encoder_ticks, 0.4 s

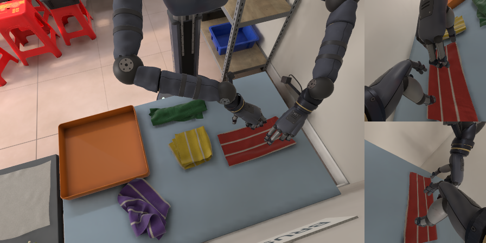R joints 64 19 -89 84 61 -41 2, 533 64 90, 8 1 -100, 39 92 4, 75, tips 14 2 124, 23 92 125, 7 92 125, -10 41 66, -21 39 59. L joints 72 39 -97 74 106 -33 -43, 610 152 90, 7 -2 -100, -44 89 -5, 75, tips 15 -2 124, 24 -92 126, 6 -92 125, -10 -41 66, -21 -39 60. Torso joints 764. Base. Camera 829 -262 847, -44 10 -89, 28 96 -3
2771,2264,1035,3005,2740,1586,2066,75,14,2,124,23,92,125,7,92,125,-10,41,66,-21,39,59,2863,2491,944,2895,3251,1670,1555,75,15,-2,124,24,-92,126,6,-92,125,-10,-41,66,-21,-39,60,764,0,0,2048

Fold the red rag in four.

2786,2184,1046,2852,3010,1549,1710,75,15,2,124,23,92,125,6,92,125,-10,41,66,-21,39,58,2833,2362,1033,2685,3360,1471,1274,75,15,-2,124,24,-92,125,6,-92,125,-10,-41,65,-21,-40,59,764,0,0,2048
